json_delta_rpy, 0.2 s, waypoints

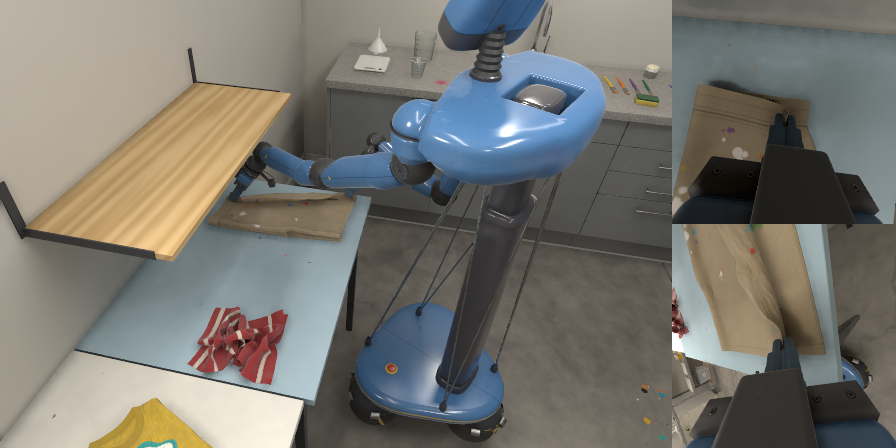R 477 -55 807, 5 62 -78, 38 -73 -57, 4. L 796 239 803, 39 37 -84, 45 -87 -18, 5. Base. Camera -412 1145 1851, 48 -61 -62, -77 -64 2

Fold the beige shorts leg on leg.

{"right": {"position": {"x": 1.1, "y": -3.1, "z": -7.3}, "rotation": {"roll": 0.0, "pitch": 0.9, "yaw": 0.3}, "grip": 0.06}, "left": {"position": {"x": 0.1, "y": -0.1, "z": -3.0}, "rotation": {"roll": 0.0, "pitch": 0.0, "yaw": -0.4}, "grip": 0.00}}
